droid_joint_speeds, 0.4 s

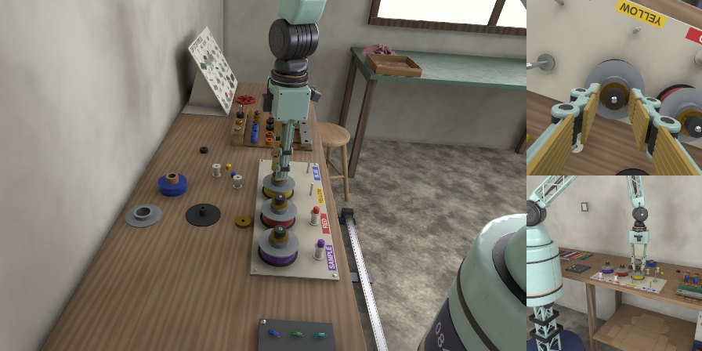R joints 56 45 123 0 12 112, 387 -524 96, 0 0 -100, -21 98 0, 40. Torso joints 228. Base. Camera 435 312 610, 0 -84 -55, -100 -4 6

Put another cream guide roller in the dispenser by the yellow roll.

[0.00, -0.07, 0.01, 0.00, 0.06, -0.44, 0.77, 0.000, 0.000, 0.000, 0.000]
